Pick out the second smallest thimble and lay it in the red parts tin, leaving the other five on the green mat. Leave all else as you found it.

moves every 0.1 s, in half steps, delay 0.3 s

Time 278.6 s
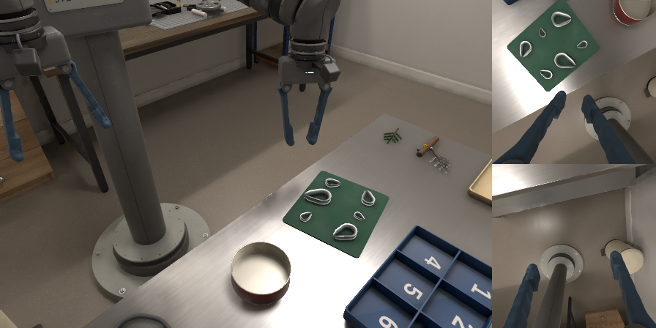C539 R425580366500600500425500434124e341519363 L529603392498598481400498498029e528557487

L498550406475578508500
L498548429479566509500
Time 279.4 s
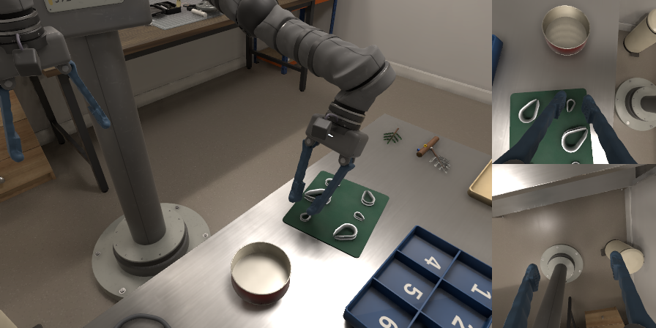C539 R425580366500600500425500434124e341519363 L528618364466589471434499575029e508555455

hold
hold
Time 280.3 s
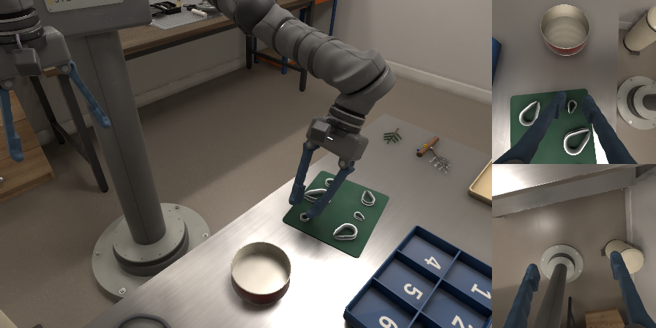C539 R425580366500600500425500434124e341519363 L528620363466589471435500576029e507553453

L501516498
L501510498
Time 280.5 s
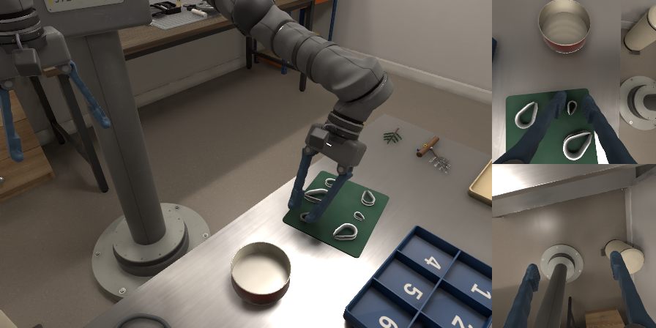C539 R425580366500600500425500434124e341519363 L528624363466589471435500576029e505553451

L501508498
hold
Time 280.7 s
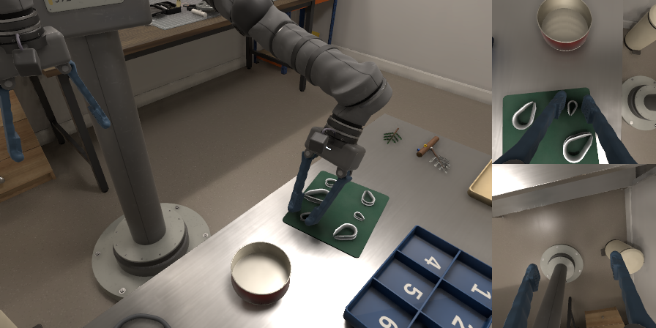C539 R425580366500600500425500434124e341519363 L528625363466589471435500576029e505553450

hold
hold
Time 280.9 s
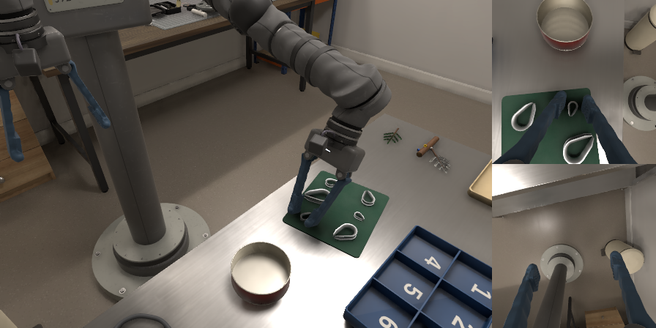C539 R425580366500600500425500434124e341519363 L528626363466589471435500576029e504552449

hold
L500506500500500500490
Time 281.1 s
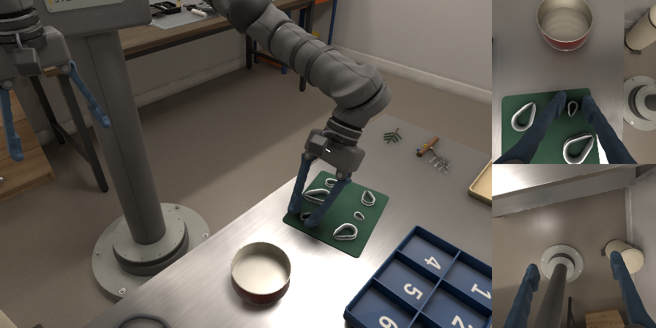C539 R425580366500600500425500434124e341519363 L528626363466589471435500576029e504551449

L500506500500500500490
L500506500500500500490
hold
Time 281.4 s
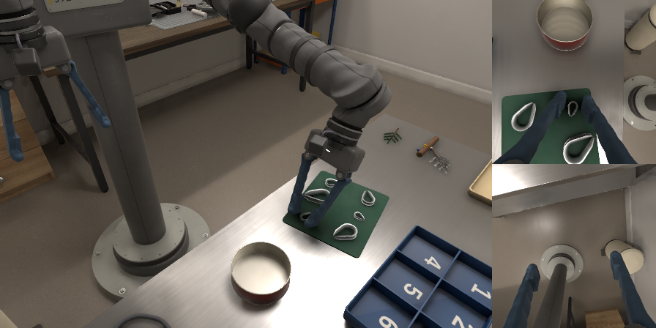C539 R425580366500600500425500434124e341519363 L528626363466589471435500576029e504551449

hold
hold
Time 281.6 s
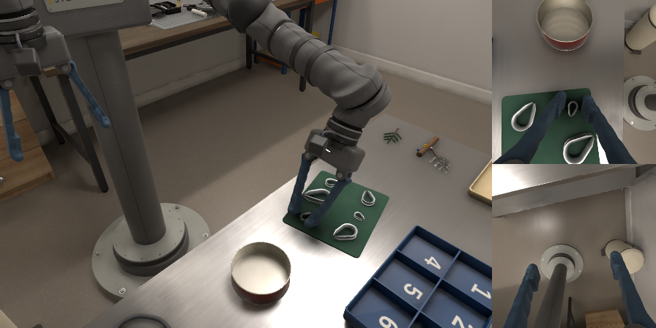C539 R425580366500600500425500434124e341519363 L528626363466589471435500576029e503551449

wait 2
L499504502500500500478
hold
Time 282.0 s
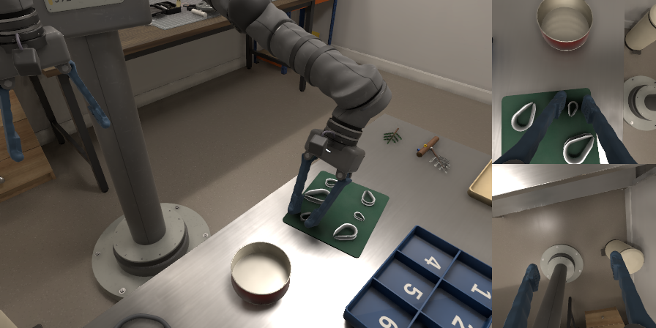C539 R425580366500600500425500434124e341519363 L528626363466589471435500576029e503551449

hold
hold
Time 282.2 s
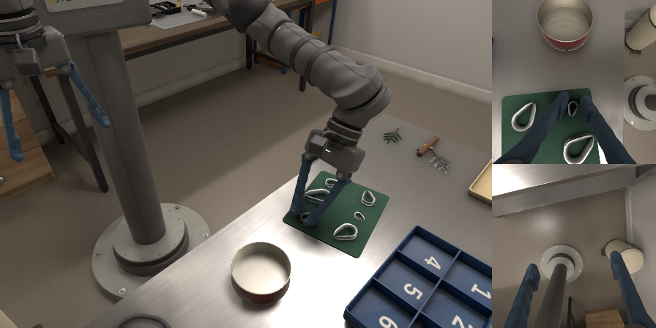C539 R425580366500600500425500434124e341519363 L528626363466589471435500576019e503551449

L500500500500498500500
L500494500500494500500
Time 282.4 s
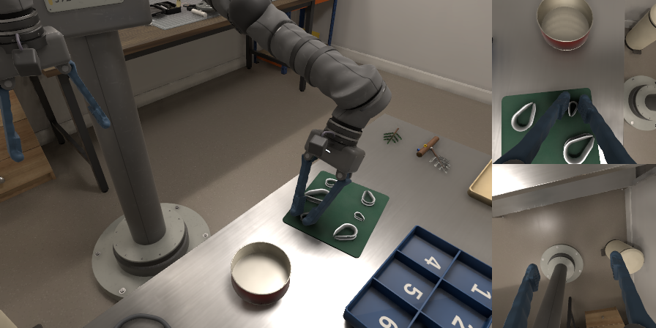C539 R425580366500600500425500434124e341519363 L528626363466589471435500576016e504552449

L501484498500486500500
L498468493500476500500
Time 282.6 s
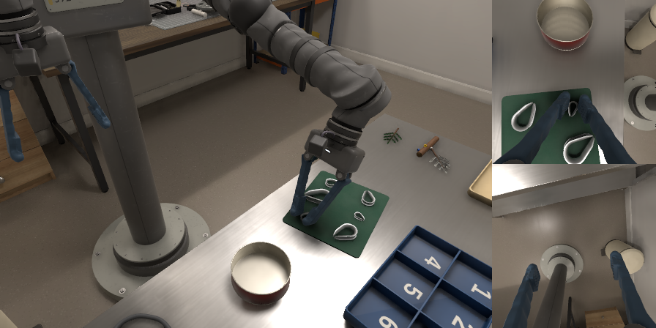C539 R425580366500600500425500434124e341519363 L528626363466589471435500576016e504552449

L493458488500470500500
L489452480499464502500
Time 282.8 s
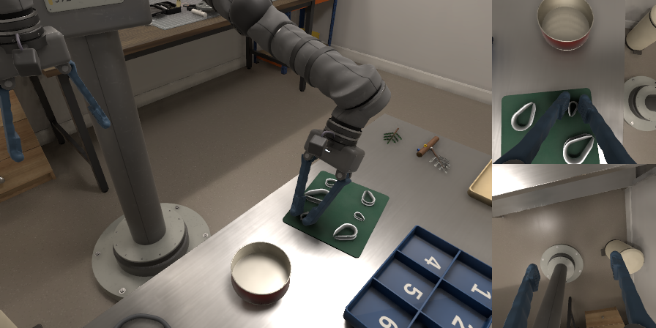C539 R425580366500600500425500434124e341519363 L528626363466590471434500575016e505553451

L483454471499460502500
L479458463499458502500
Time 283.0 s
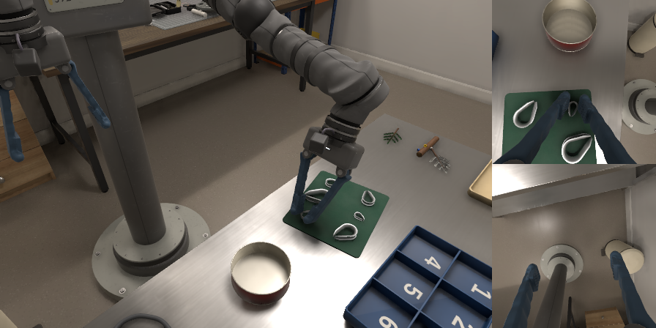C539 R425580366500600500425500434124e341519363 L528624362469590469430500571016e507557455

L474464458499458502500
L471470453499458502500
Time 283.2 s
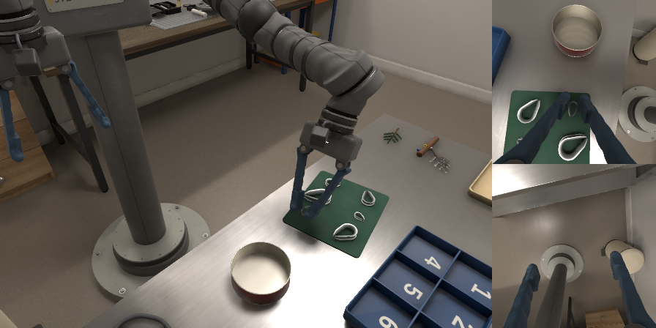C539 R425580366500600500425500434124e341519363 L527619360473590465421500562016e509560459

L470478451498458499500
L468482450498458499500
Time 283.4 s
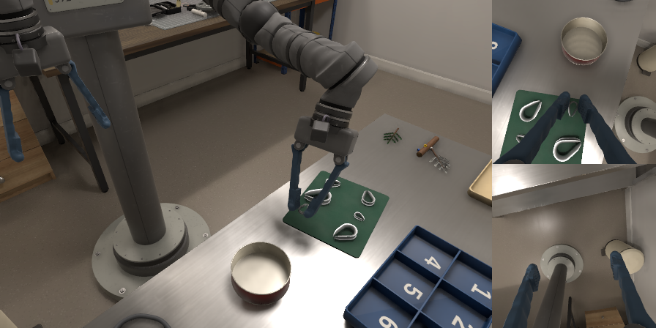C539 R425580366500600500425500434124e341519363 L526616358476590463416500554016e510561460

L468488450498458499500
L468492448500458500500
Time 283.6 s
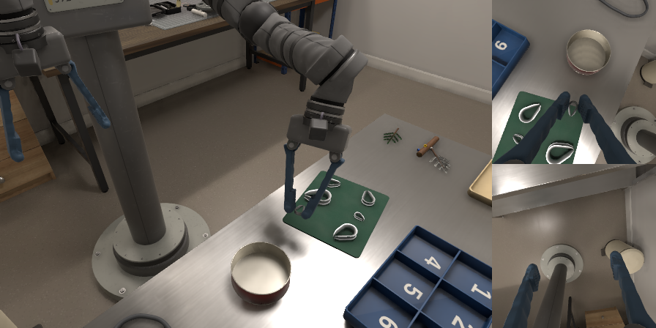C539 R425580366500600500425500434124e341519363 L523613353482590460409499540016e508561458

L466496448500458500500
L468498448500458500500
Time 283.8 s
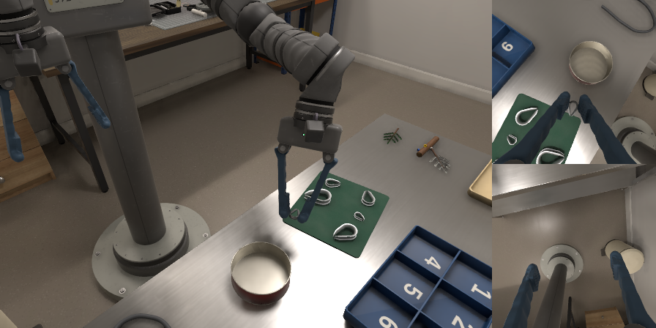C539 R425580366500600500425500434124e341519363 L521612350486590458405500532016e507561458

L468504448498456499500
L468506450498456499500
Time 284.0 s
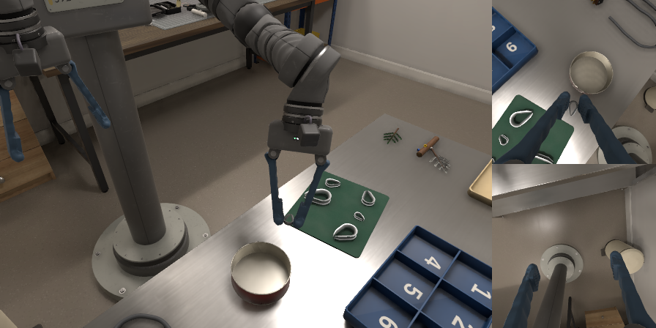C539 R425580366500600500425500434124e341519363 L517611345492589456401500517016e504561454

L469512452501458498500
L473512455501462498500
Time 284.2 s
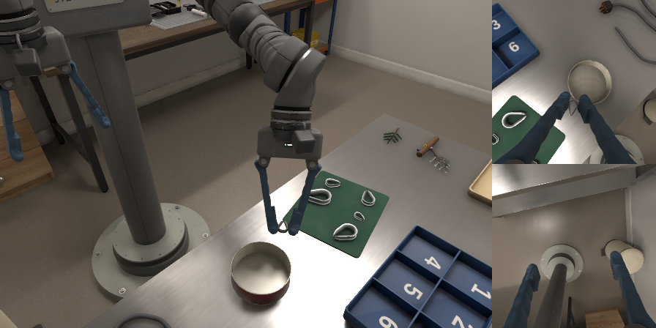C539 R425580366500600500425500434124e341519363 L515611341496590456400499508016e502560452

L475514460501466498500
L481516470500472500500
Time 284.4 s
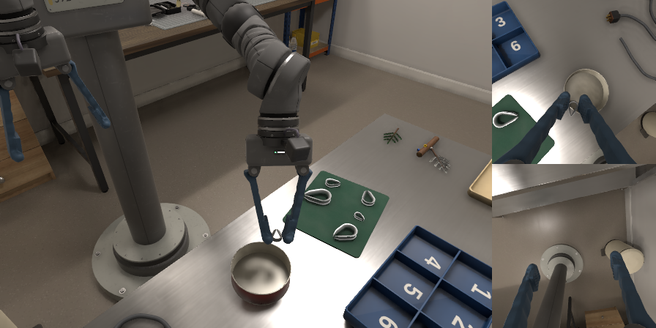C539 R425580366500600500425500434124e341519363 L513611337502589455400499495016e498559449

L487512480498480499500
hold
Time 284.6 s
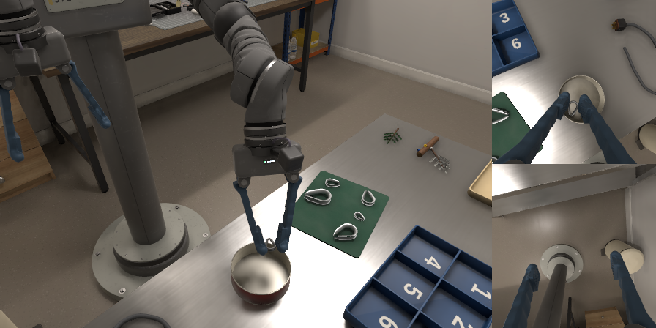C539 R425580366500600500425500434124e341519363 L510612333507590456401500483016e494558444

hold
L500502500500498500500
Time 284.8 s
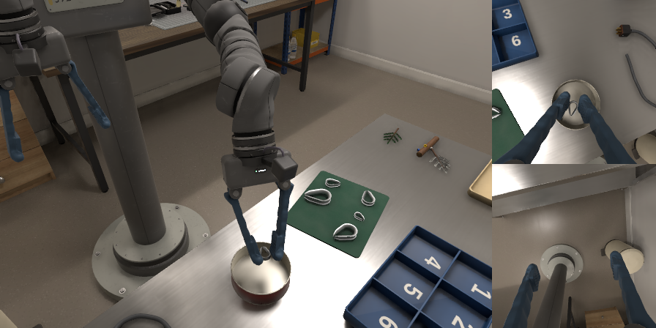C539 R425580366500600500425500434124e341519363 L508614330511590457403500474016e489556441

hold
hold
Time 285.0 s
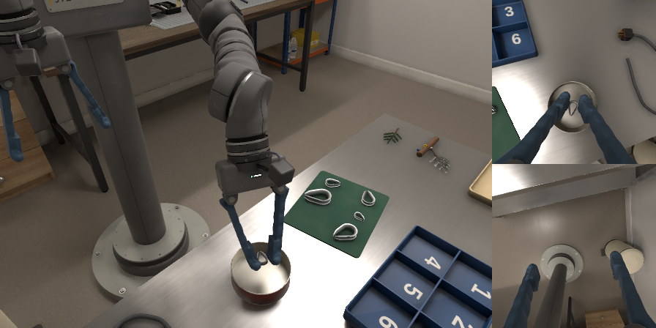C539 R425580366500600500425500434124e341519363 L508614329513589457405500470016e488555440

L500516500
L500532500
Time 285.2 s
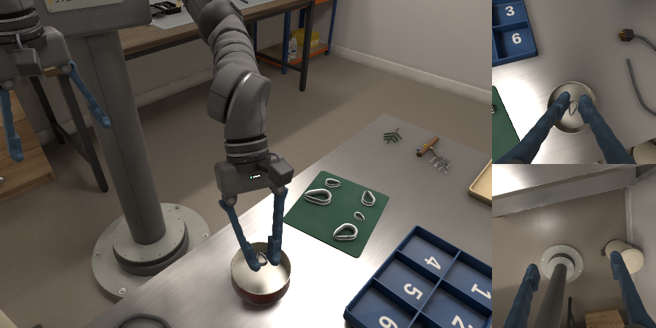C539 R425580366500600500425500434124e341519363 L508615329513589457405500470016e488555440

L500546500
L498546499
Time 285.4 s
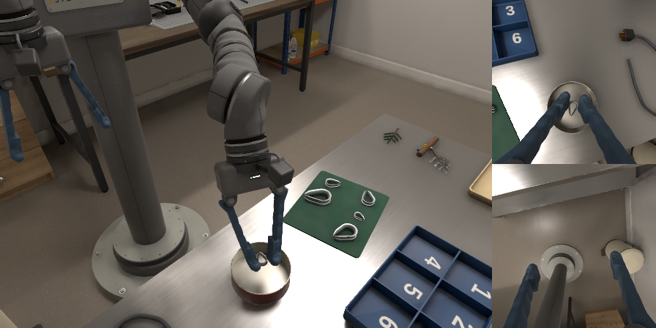C539 R425580366500600500425500434124e341519363 L508615329513589457405500469016e487555440

L500540500
L500530500
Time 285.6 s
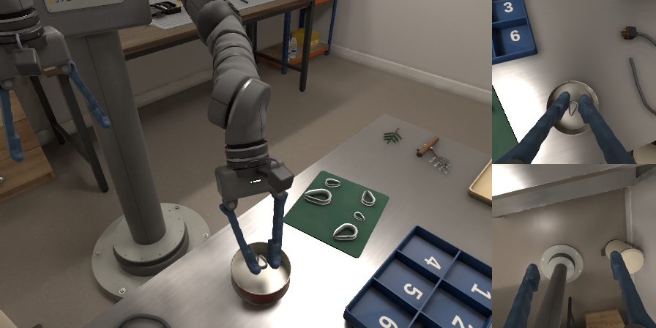C539 R425580366500600500425500434124e341519363 L508618329513589457405500469016e487556440

L501518498
L500510500
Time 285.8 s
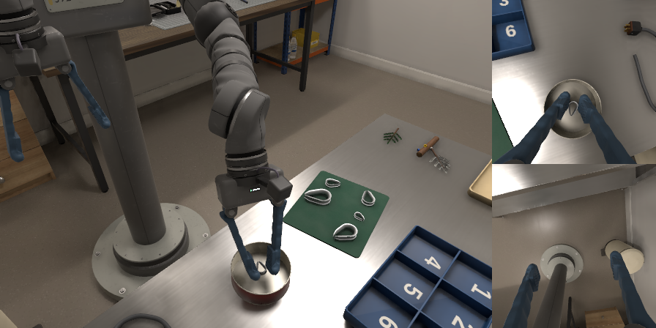C539 R425580366500600500425500434124e341519363 L507622329513589457405500469016e485556439

L500506500
hold
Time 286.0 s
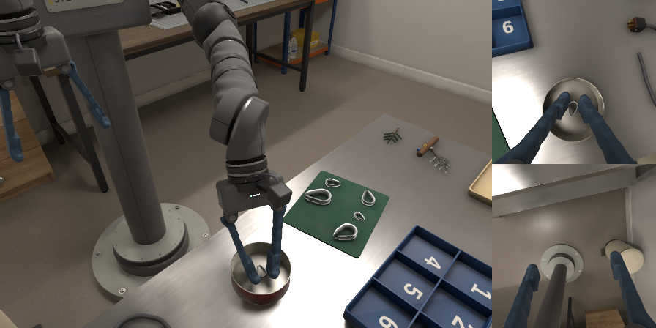C539 R425580366500600500425500434124e341519363 L508624329513589457405500469016e484557439

hold
hold
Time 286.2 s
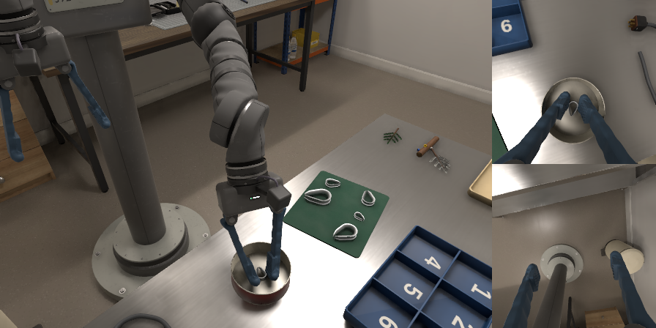C539 R425580366500600500425500434124e341519363 L507625329513589457405500469016e484557439

L500500500500500500512
hold
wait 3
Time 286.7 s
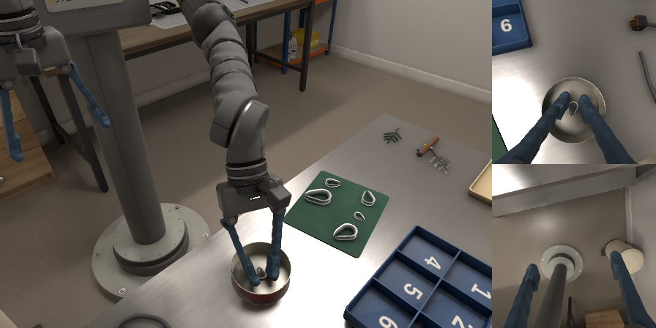C539 R425580366500600500425500434124e341519363 L507625329513589457405500469016e484557439

hold
L500488500
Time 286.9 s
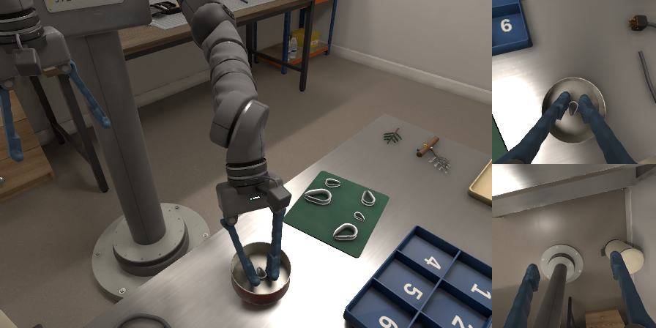C539 R425580366500600500425500434124e341519363 L507625329513589457405500469019e484557439

L500468500
L501436502
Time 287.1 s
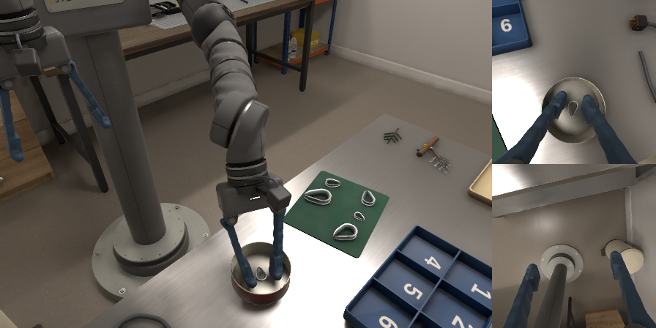C539 R425580366500600500425500434124e341519363 L507625329513589457405500469028e484557439

L506404508
L517384521
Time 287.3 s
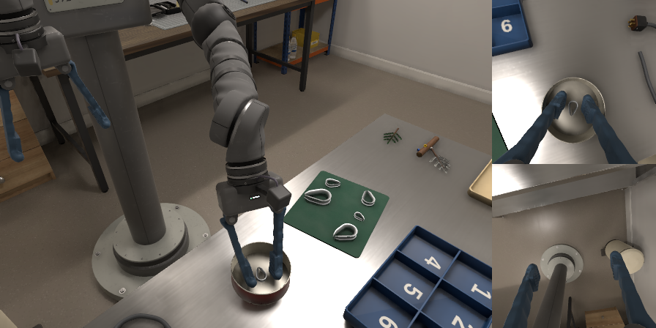C539 R425580366500600500425500434124e341519363 L507624329513589457405500469028e484557439

L529382537e564486532
L539400550
